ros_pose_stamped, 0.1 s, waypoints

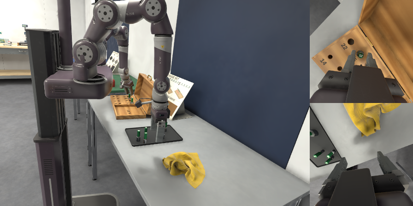R 338 -266 153, -1 0 -100, 1 -100 0, 94. L 306 551 78, 28 32 -91, 75 -66 0, 36. Base. Camera 128 -992 562, 24 91 -34, 97 -22 9
right_pose: {position: {x: 0.3379, y: -0.2659, z: 0.1525}, orientation: {x: -1.000, y: -0.004, z: 0.003, w: 0.001}}
right_gripper: {position: 0.0940}
left_pose: {position: {x: 0.3061, y: 0.5505, z: 0.0781}, orientation: {x: -0.889, y: -0.403, z: -0.197, w: 0.089}}
left_gripper: {position: 0.0356}
base: {forward: 0.0000, left: 0.0000, turn_left: 0.000}

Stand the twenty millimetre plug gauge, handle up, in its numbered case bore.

right_pose: {position: {x: 0.3380, y: -0.2669, z: 0.1522}, orientation: {x: -1.000, y: 0.000, z: 0.000, w: -0.001}}
left_pose: {position: {x: 0.3101, y: 0.4779, z: 0.1181}, orientation: {x: -0.906, y: -0.364, z: -0.201, w: 0.080}}
base: {forward: -0.0002, left: -0.0001, turn_left: 0.000}
